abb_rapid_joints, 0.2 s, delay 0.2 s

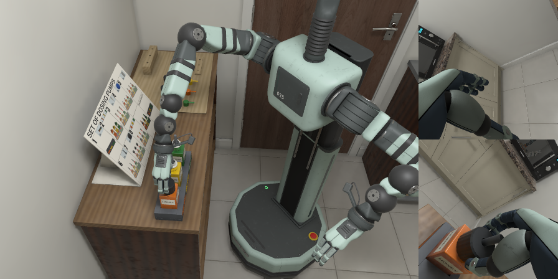R joints 117 13 36 83 10 -12 -55, 595 -41 151, 1 -1 -100, 67 74 0, 43, tips 13 10 105, 20 66 105, 6 65 105, -8 34 55. L joints 128 113 76 133 80 8 -73, 342 419 192, 1 1 -100, -100 5 -1, 81, tips 13 10 103, 18 -89 104, 3 -89 105, -11 -90 102. Torso joints 777. Base. Camera 849 584 1067, -38 -57 -73, -83 56 0
T_ROB_R: MoveAbsJ [116.7,12.8,36.0,83.4,10.4,-11.6,-54.6], vmax, fine, tool0;
T_ROB_R: g_MoveTo 43.0;
T_ROB_R: Set_thumb [13.2,10.3,104.7];
T_ROB_R: Set_index [20.0,66.5,105.4];
T_ROB_R: Set_middle [5.6,65.1,105.0];
T_ROB_R: Set_ring [-8.3,33.7,55.3];
T_ROB_L: MoveAbsJ [127.8,112.7,76.4,132.7,79.7,7.8,-73.5], vmax, fine, tool0;
T_ROB_L: g_MoveTo 80.6;
T_ROB_L: Set_thumb [12.6,10.3,103.3];
T_ROB_L: Set_index [17.7,-89.0,104.3];
T_ROB_L: Set_middle [3.3,-89.5,105.3];
T_ROB_L: Set_ring [-10.6,-90.1,102.1];
Set_torso [777.5];
Set_base [0.0,0.0,0.0];

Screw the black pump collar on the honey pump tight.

T_ROB_R: MoveAbsJ [116.4,12.8,35.6,82.4,9.0,-13.7,-56.8], vmax, fine, tool0;
T_ROB_R: g_MoveTo 22.8;
T_ROB_R: Set_thumb [16.3,51.2,90.6];
T_ROB_R: Set_index [17.9,45.9,100.3];
T_ROB_R: Set_middle [4.6,47.2,99.1];
T_ROB_R: Set_ring [-8.3,33.9,52.6];
T_ROB_L: MoveAbsJ [127.8,112.7,76.4,132.8,79.7,7.8,-73.5], vmax, fine, tool0;
Set_base [0.0,0.2,0.0];
